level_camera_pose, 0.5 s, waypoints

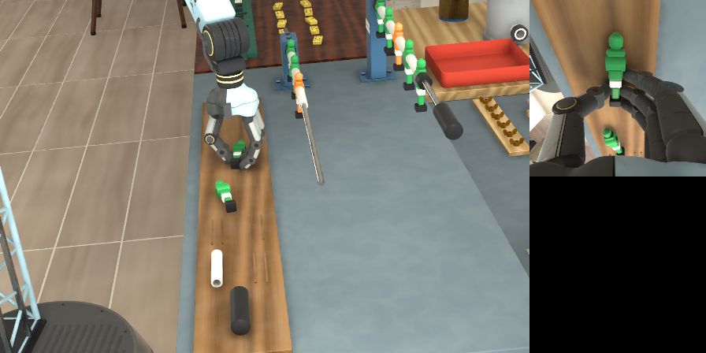R -130 849 1681, 0 100 0, 99 0 -14, 12, tips 0 -23 176, 30 16 178, 0 13 178, -30 18 178. Camera 873, -4 48 88, 100 8 0
R468712670500600500599500486012t500500500i500500500m500500500r500500500

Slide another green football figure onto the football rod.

R468710668500600500599500483000t500542476i500476490m500477489r500476489
